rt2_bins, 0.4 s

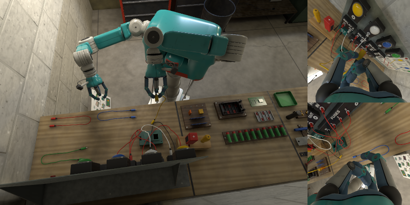R 517 -279 1107, 43 41 -80, -57 -56 -60, 0, tips 0 22 80, 15 0 123, 0 -7 98, -15 0 123. L 490 21 1299, 63 32 -71, 63 32 71, 0, tips 0 -22 80, 10 0 122, 0 7 98, -12 0 123. Base. Camera 765 112 1860, -39 -15 -91, -37 93 1

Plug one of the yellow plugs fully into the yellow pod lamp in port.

0 128 128 128 128 128 128 255 128 128 128 128 128 128 128 128 128 128 128 128 122 105 169 131 125 126 255 128 128 128 128 128 128 128 128 128 128 128 128 128 128 128
